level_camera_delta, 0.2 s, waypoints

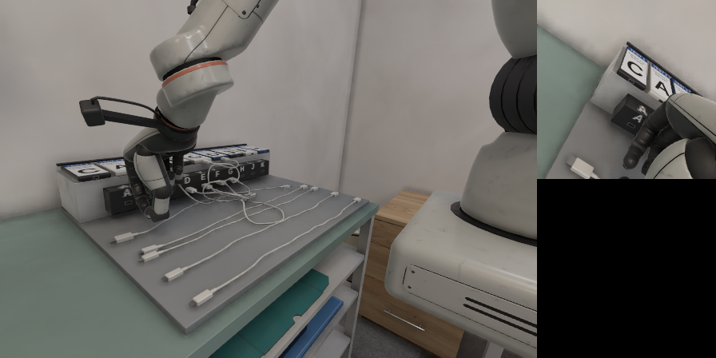R -214 207 452, -5 100 6, -67 -8 74, 2, tips 25 49 154, 26 83 156, 9 62 105, -14 57 93, -30 56 84. Base. Camera 254, 1 27 96, 100 -5 0

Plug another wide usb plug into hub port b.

R500501500500500500502t499500501i499502501m500500500r500500501l501500499 B500500500
